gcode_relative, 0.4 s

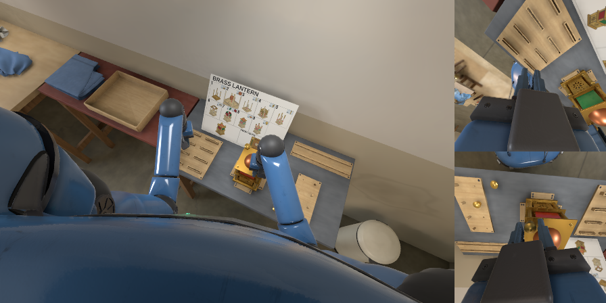R 396 -35 190, 0 0 -100, -6 100 0, 31. L 450 298 189, 0 0 -100, 42 -91 0, 13. Base. Camera 91 16 948, 43 12 -89, 26 -97 0

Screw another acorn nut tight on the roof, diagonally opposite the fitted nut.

T1 G91 G1 X-0.5 Y-0.7 Z-0.2 A-0.1 B0.1 C5.3 S19.4
